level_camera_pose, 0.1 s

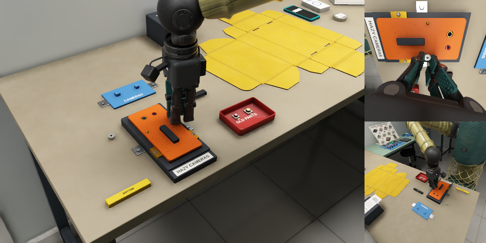R 1 488 615, 0 100 0, -33 0 94, 14. Base. Camera 536, 1 64 77, 100 -1 0
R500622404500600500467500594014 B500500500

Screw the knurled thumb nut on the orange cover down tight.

R500622402500600500510500599009
